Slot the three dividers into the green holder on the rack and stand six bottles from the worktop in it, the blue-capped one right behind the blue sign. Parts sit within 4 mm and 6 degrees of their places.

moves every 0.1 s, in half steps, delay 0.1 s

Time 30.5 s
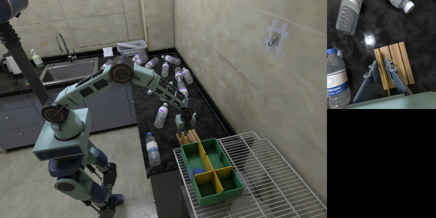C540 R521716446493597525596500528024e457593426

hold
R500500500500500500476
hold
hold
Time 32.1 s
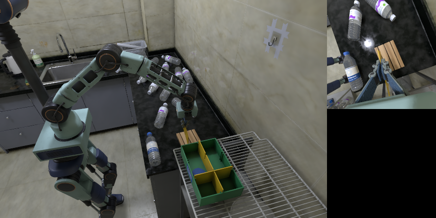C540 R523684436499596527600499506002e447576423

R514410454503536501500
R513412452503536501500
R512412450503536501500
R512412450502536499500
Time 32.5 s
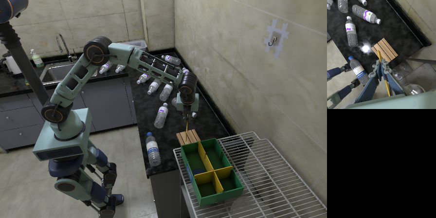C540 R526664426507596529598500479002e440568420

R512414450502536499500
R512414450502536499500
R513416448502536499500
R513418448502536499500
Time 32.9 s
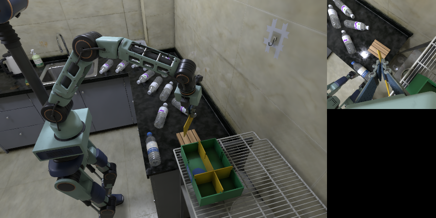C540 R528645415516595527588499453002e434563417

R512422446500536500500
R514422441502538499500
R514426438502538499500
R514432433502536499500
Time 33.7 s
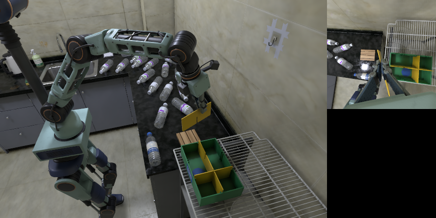C540 R535616385530594516549499413002e435564409

R523506411499536498500
R524534413499534498500
R521560425501528497500
R516570449499518498500
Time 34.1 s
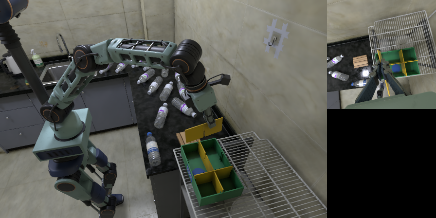C540 R539623367534594509526500404002e440570403

R506562472499510498500
R502540490
R500516500
R499504503498500501500
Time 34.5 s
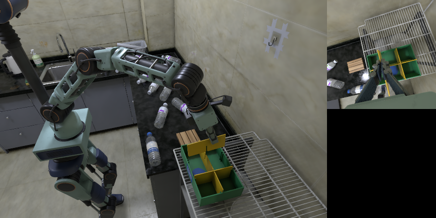C540 R540632363535593507522499402002e440571403

hold
R500498500
R499502498
R498510496
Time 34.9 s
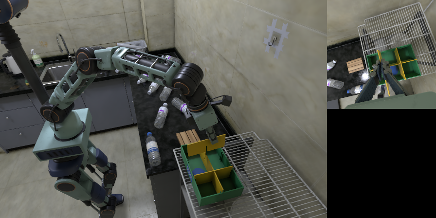C540 R540632363534594506522499402002e441571403

R498514496
R499516498
R500518500
R500518500
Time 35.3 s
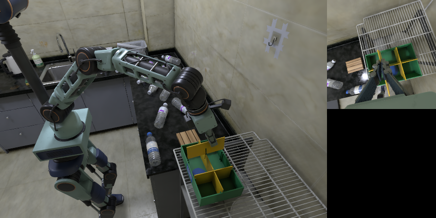C540 R540636363535594506522499402002e441571403

R499516498
R496512500
R496510500
R497512499
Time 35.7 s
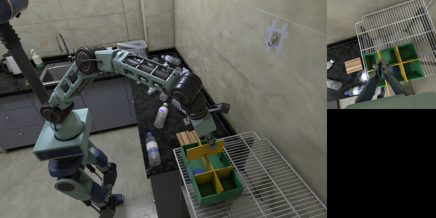C540 R540638363535593506522498402002e440570404

R499518498500500504500
R502524499498500510500
R504530500498500513500
R506534499497500511500
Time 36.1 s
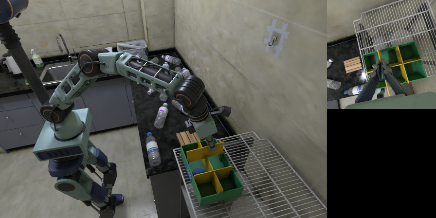C540 R540643363530595506522499403002e444574403

R504534500498500508500
R504534498498500505500
R504532498
R501526497
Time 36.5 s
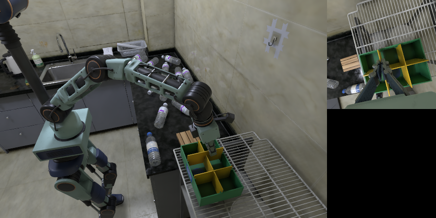C540 R541651363525597505523499403002e447579403

R499516498
R499508498
hold
hold
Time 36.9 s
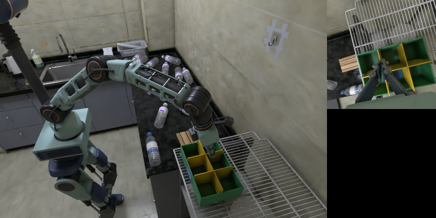C540 R541653363526597505523499403002e447578403

R502502499500502500539
hold
hold
hold
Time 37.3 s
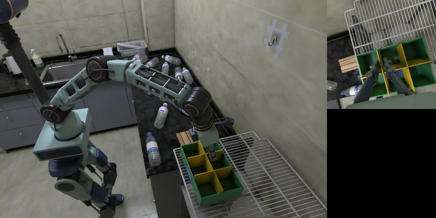C540 R541653363526597505522499402031e447579403

hold
hold
R497488499e503500505
R492470498
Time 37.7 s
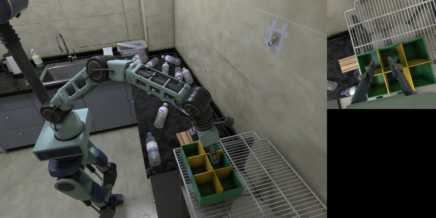C540 R541652363526597505522499402045e447579403

R488460507500498500500
R485462519
R483470545499498503500
R480476577499494503500
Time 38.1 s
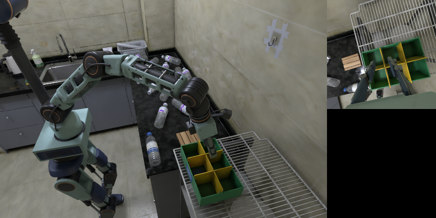C540 R538644367525597505523499403045e444573407

R475480597499490503500
R471484606499486503500
R469490607500480504500
R470496609498476505500
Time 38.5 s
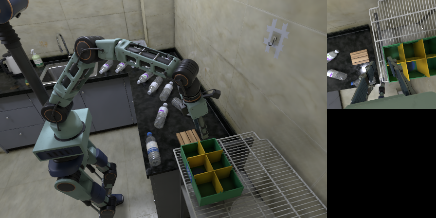C540 R532641390523597507534499406045e435564418

R471504606498476505500
R469512607498476505500e475484543
R466520607499476507500
R467526604498476505500
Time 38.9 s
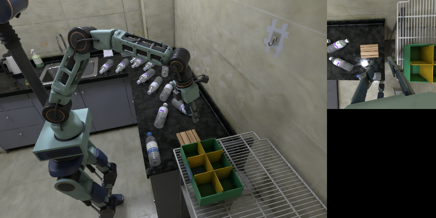C540 R525643414518598509550499414045e429559427

R469534598498476505500
R467542599498476505500
R469548598498476505500
R470550596497478504500
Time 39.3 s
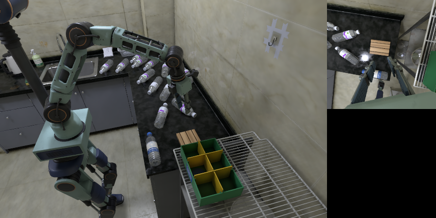C540 R518652435513599510565499424045e426558434

R470552593496478505500
R472552592496478505500
R473552594497478504500e505514543
R472552596497478504500
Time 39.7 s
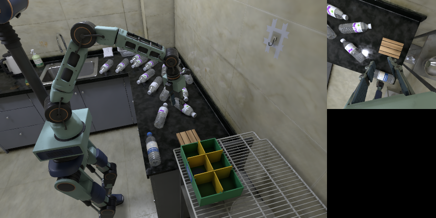C540 R512664456508599509577499436045e426561442

R472550596497480504500
R476548595497480504500
R477546596496480502500
R476546599496480502500
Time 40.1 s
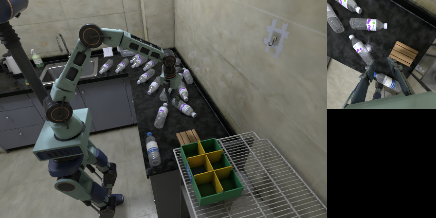C540 R507674477505600507586499449045e428566452

R477546596495480503500
R478548598496480502500
R479550600496482502500
R478548598496482502500e506552558
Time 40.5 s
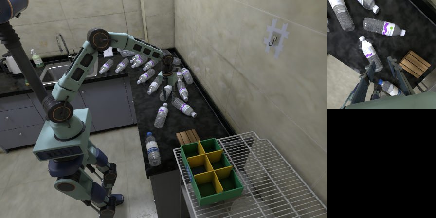C540 R502685499502600503593500462045e430575463

R478550594496482502500
R478554595496484502500
R480560590496486502500
R482568585498490501500
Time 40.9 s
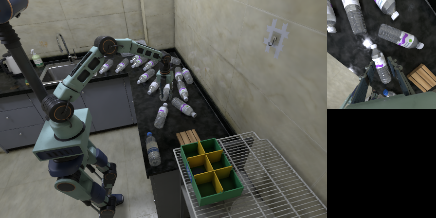C540 R497696519500600500597500474045e432589475

R486568567500494500500
R494558540
R500540516
hold
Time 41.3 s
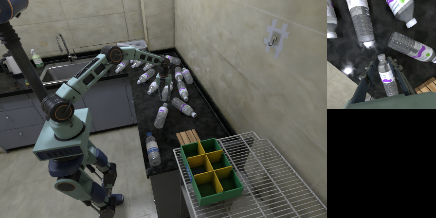C540 R495709529499600499597500477045e433602481

R500502500
hold
hold
R500518500500496500500
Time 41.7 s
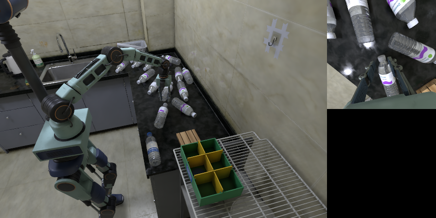C540 R495709529500600499597500477045e433601481

R502538499
R502554499502498499500
R502558499
R499548498
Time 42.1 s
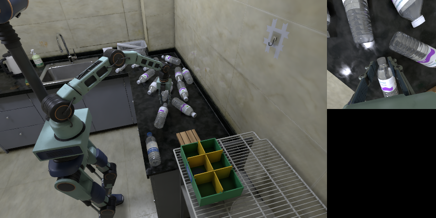C540 R496720529500600500598500479045e435607482

R499532498
R500514500
R502504499
hold
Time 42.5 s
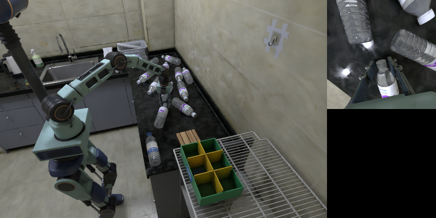C540 R496724529500600500598500479045e436610482

R500500500
R500500500500500500481
hold
hold
hold
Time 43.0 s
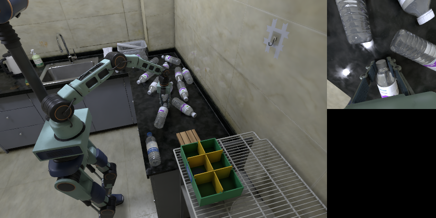C540 R495724529500600500598500479030e436610482

R500500500
hold
R500496500500500500494
R498480496
R498456492504500498500
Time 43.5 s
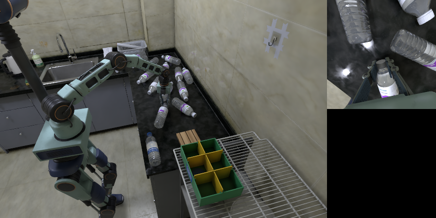C540 R495724529500600500598500479030e436608482

R497428481512500498500e484416474
R493406470520500496500e483388452
R492396459525500496500e484378427
R488398452528500494500
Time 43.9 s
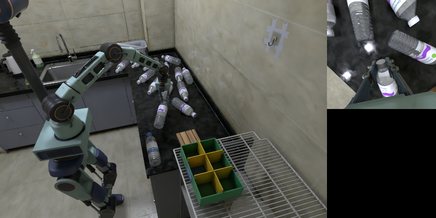C540 R494708524503599513598499479030e432585471

R488404443529500496500
R485412433529498496500
R485424424529498496500
R482436415529500496500
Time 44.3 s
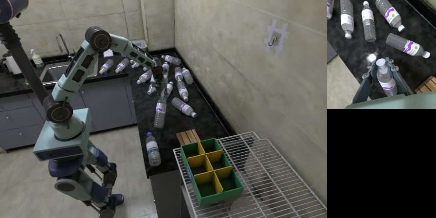C540 R491689511509593537598499479030e430565445

R480450408528500497500e485456379
R479464402527500495500e481468392
R478478400523500497500e482478407
R478484399517498498500e482486419
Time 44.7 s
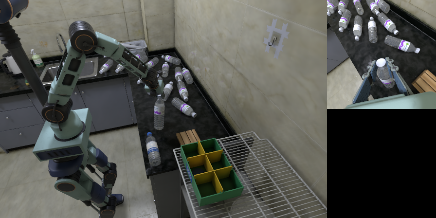C540 R487679491514581557598499478030e426557419

R480484411509498500500e475488441
R482478428e467484468
R486462448
R493448465
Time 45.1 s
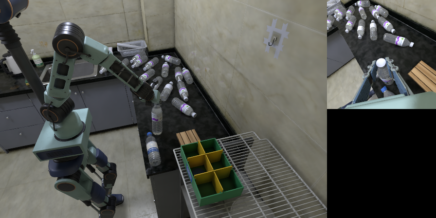C540 R483675472514577562598500478030e419553410

R505450475
R522458477502500499500
R544458467504504498500
R563452453505508497500
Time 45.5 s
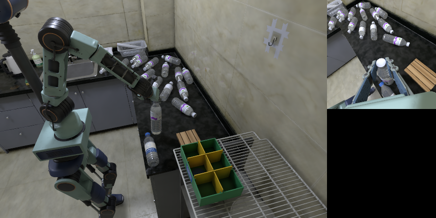C540 R485665467514577562598500478030e414550410

R574446443505516497500
R577446441506522499500
R578446442507528496500
R578444442507532496500
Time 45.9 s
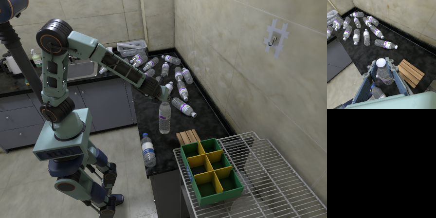C540 R501654454523574563594500466030e414551407

R575442442505532497500
R574442443504532498500
R574440443501534497500
R573438441499534498500
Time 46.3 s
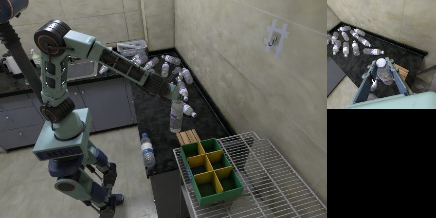C540 R518642442539571558583500444030e413551406

R568438441499534498500
R568436441502536499500
R568432441502536499500
R565430440499534498500
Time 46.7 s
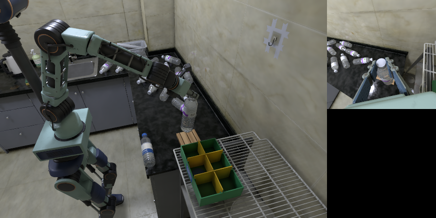C540 R533629429553571546566500424030e414551407

R560426438499536498500
R554426439499536498500
R548422438499536498500
R543420436500536500500
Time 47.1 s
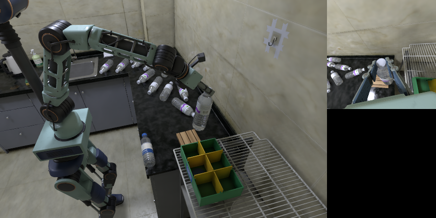C540 R546614416563571530543499410030e417552410

R533418430502536499500
R524418426501536497500
R509424420499536498500
R497428413499538498500
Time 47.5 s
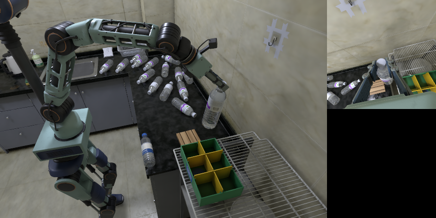C540 R553597400569571512518500402030e420553412

R488444405500538500500
R483458400500538500500
R481474392500538500500
R482486394499538498500
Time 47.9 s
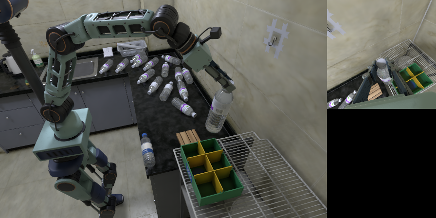C540 R551586379570571492489500401030e420554411

R483498391499536498500
R487504391500532500500
R490510392500524500500
R492512400498516501500
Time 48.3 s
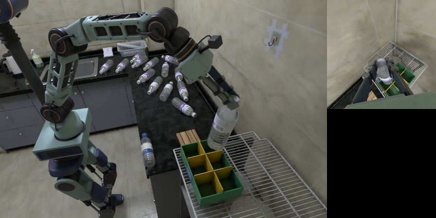C540 R548586355566571475464500407030e424556407

R493510420497510499500
R495506448
R498502474502502499500
hold
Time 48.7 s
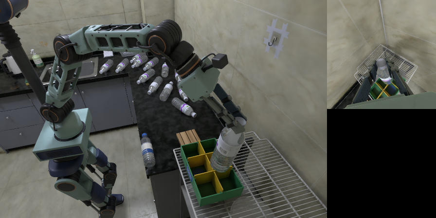C540 R547589339564571470459499409030e427559402

R498496501500500500500
R497496504
hold
R499498498497500495500
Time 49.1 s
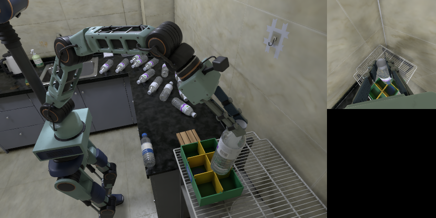C540 R547590339564571470458499409030e428559402

R502504495493500490500
R502506495492500489500
R501508493492500489500
R499516494493500490500
